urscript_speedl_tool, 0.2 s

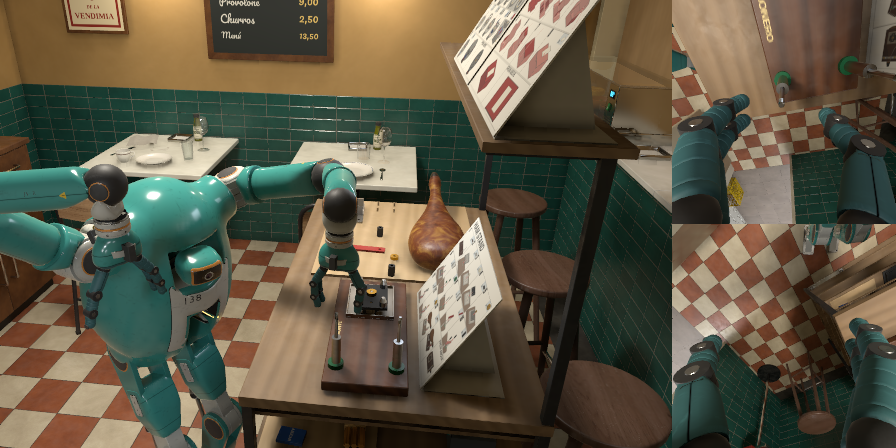R -387 573 872, 0 100 0, 57 0 82, 126, tips 0 -75 146, 12 74 147, -12 74 147. L 14 675 1039, 0 100 1, 93 0 -36, 73, tips 0 47 150, 12 -44 151, -12 -44 151. Base. Camera 1767, 1 42 91, 100 -1 0

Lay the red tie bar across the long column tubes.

speedl(in_tool([0.000, 0.000, 0.000, 0.00, 0.00, 0.00]), a=5) # right
rq_move(0) # right
set_thumb([0.000, 0.000, 0.000]) # right
set_index([0.000, 0.000, 0.000]) # right
set_middle([0.000, 0.000, 0.000]) # right
speedl(in_tool([0.000, 0.000, 0.000, 0.00, 0.00, 0.00]), a=5) # left
rq_move(0) # left
set_thumb([0.000, 0.051, -0.018]) # left
set_index([0.000, -0.067, -0.010]) # left
set_middle([0.000, -0.048, -0.013]) # left
set_base([0.000, 0.000, 0.00])
